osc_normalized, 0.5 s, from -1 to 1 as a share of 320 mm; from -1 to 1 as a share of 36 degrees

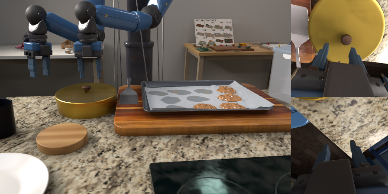R 358 -429 111, 8 -6 -99, 86 -50 11, 52. L 441 -215 123, 0 0 -100, -2 -100 0, 52. Base. Camera 1324 -80 369, -93 8 -36, 8 100 0

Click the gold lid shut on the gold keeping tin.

[0.000, 0.000, 0.000, 0.000, 0.000, 0.000, -0.11, -0.126, 0.147, 0.074, -0.010, -0.006, 0.000, -0.12, 0.000, 0.000, 0.000]
